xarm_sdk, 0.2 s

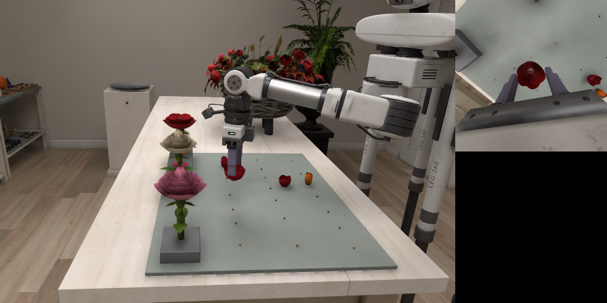R 756 92 1040, 0 0 -100, -51 -86 0, 56. Base. Camera 1036 895 1381, -29 -90 -33, -96 29 4
arm.set_servo_cartesian([756.1, 92.4, 1039.8, -180.0, -0.2, -30.8])
arm.set_gripper_position(435)
base.move(0.0, 0.0, 0.0)

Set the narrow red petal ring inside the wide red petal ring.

arm.set_servo_cartesian([769.0, 53.4, 1073.4, -180.0, -0.2, -30.3])
arm.set_gripper_position(433)
